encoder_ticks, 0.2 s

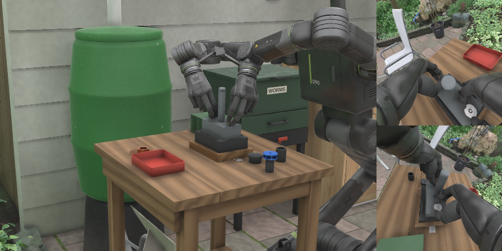R joints 98 33 -83 80 117 -66 -17, 532 -51 118, -31 14 -94, 40 91 0, 16, tips 15 31 124, 23 61 125, 6 63 125, -10 42 56, -22 41 51. L joints 124 11 -112 102 78 -95 161, 529 45 122, 32 -14 -94, -40 -92 0, 8, tips 16 -38 122, 23 -59 124, 5 -64 125, -10 -43 56, -22 -42 51. Torso joints 181. Base. Camera 1423 1341 519, -48 -84 -26, -87 50 1
3161,2424,1107,2963,3382,1292,1855,16,15,31,124,23,61,125,6,63,125,-10,42,56,-22,41,51,3462,2169,771,3210,2939,972,3878,8,16,-38,122,23,-59,124,5,-64,125,-10,-43,56,-22,-42,51,181,0,0,2048

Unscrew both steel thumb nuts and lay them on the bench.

3161,2424,1107,2964,3382,1292,1856,1,17,61,112,21,48,119,5,49,118,-11,42,56,-21,41,52,3459,2168,767,3209,2937,972,3877,0,18,-60,112,21,-49,120,5,-49,118,-10,-43,56,-21,-42,51,181,0,0,2048
